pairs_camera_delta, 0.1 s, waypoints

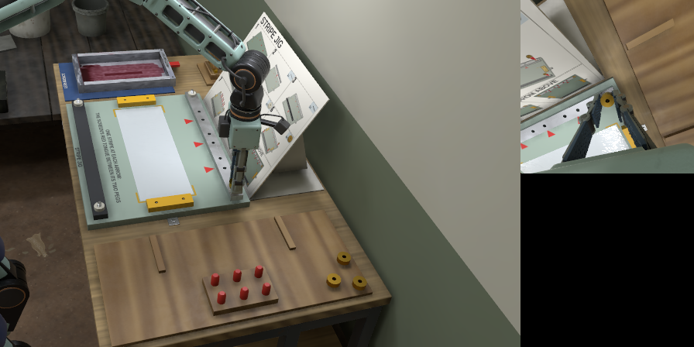R -53 14 1370, -12 76 64, 12 65 -75, 26. Base. Camera 943, 12 -77 -63

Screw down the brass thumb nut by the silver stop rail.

position x=-1 y=+1 z=-2 rotation rx=-0.7 ry=+0.0 rz=-0.1 grip=+13 | base forward=+0 left=+0 turn_left=+0.0
